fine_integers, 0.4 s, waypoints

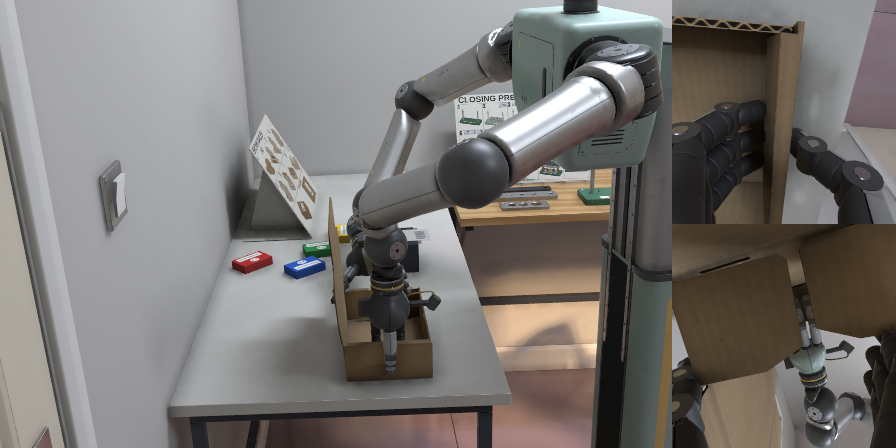R 457 -58 881, 8 97 -23, -97 12 19, 126, tips 0 -75 145, 23 75 146, 0 73 147, -23 74 146. L 457 172 838, 0 1 -100, 12 99 1, 13, tips 0 8 144, 23 -22 145, 0 -22 145, -23 -22 145. Base. Camera 656 1471 1598, -8 -94 -34, -99 11 -6
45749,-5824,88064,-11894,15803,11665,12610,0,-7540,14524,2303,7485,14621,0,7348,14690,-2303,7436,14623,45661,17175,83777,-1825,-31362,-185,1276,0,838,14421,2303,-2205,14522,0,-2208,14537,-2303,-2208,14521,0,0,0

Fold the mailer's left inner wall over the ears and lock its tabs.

45720,-5780,87345,-12094,15538,11404,12553,0,-7226,14639,2303,6663,14882,0,7446,14701,-2303,7428,14629,45817,16755,84177,-1975,-32814,-14,0,0,-400,13901,2303,-2164,14509,0,-2161,14520,-2303,-2164,14505,-2,17,8
